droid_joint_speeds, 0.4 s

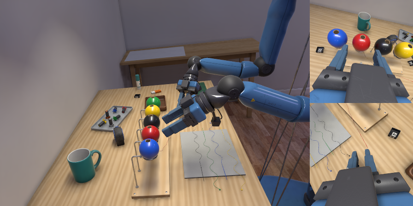R joints 8 3 100 41 -82 -62, 542 -135 75, 40 60 -70, 83 -56 0, 20. L joints 1 2 114 5 -55 -5, 627 210 190, 87 -5 -49, -6 -100 0, 68. Torso joints 689. Camera 641 879 591, 2 -90 -43, -99 3 -11

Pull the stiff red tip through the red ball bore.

[0.07, -0.08, 0.26, 0.01, -0.18, 0.07, 0.79, 0.02, -0.13, 0.27, 0.01, -0.14, 0.00, 0.29, 0.000]
